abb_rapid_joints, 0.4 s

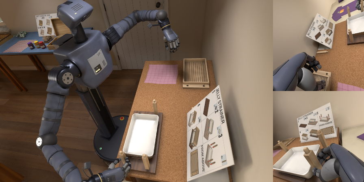R joints 8 53 -7 71 125 -74 -25, 464 -362 101, -23 84 -49, 95 29 6, 17, tips 16 32 124, 21 64 125, 4 63 125, -12 58 121, -28 61 109. L joints 119 90 -105 119 100 -65 -5, 439 350 310, 0 0 -100, -82 57 0, 34, tips 15 -22 124, 21 -71 125, 4 -71 125, -13 -72 122, -28 -74 109. Torso joints 732. Base. Camera 822 -583 917, -45 57 -68, 86 49 -16
T_ROB_R: MoveAbsJ [7.8,53.5,-7.2,71.0,125.5,-74.1,-25.2], vmax, fine, tool0;
T_ROB_R: g_MoveTo 17.0;
T_ROB_R: Set_thumb [15.9,31.6,124.0];
T_ROB_R: Set_index [20.7,64.3,125.1];
T_ROB_R: Set_middle [4.4,63.0,125.2];
T_ROB_R: Set_ring [-12.2,58.0,121.4];
T_ROB_R: Set_little [-28.0,60.9,109.5];
T_ROB_L: MoveAbsJ [119.3,89.8,-105.3,118.9,100.2,-65.4,-5.0], vmax, fine, tool0;
T_ROB_L: g_MoveTo 33.7;
T_ROB_L: Set_thumb [14.9,-22.3,124.5];
T_ROB_L: Set_index [21.3,-71.0,125.4];
T_ROB_L: Set_middle [4.2,-71.0,124.9];
T_ROB_L: Set_ring [-12.5,-71.7,121.6];
T_ROB_L: Set_little [-27.5,-73.9,109.5];
Set_torso [731.6];
Set_base [0.0,0.0,0.0];

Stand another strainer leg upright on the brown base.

T_ROB_R: MoveAbsJ [7.8,53.4,-7.4,70.9,125.3,-74.0,-25.2], vmax, fine, tool0;
T_ROB_R: g_MoveTo 18.6;
T_ROB_R: Set_thumb [16.1,30.0,124.1];
T_ROB_R: Set_index [21.0,65.9,125.2];
T_ROB_R: Set_middle [4.3,64.7,125.1];
T_ROB_R: Set_ring [-12.2,60.0,121.4];
T_ROB_R: Set_little [-28.0,62.9,109.5];
T_ROB_L: MoveAbsJ [119.3,89.7,-105.3,118.9,100.2,-65.3,-4.9], vmax, fine, tool0;
T_ROB_L: g_MoveTo 34.0;
T_ROB_L: Set_thumb [15.0,-22.0,124.4];
T_ROB_L: Set_little [-27.5,-73.6,109.4];
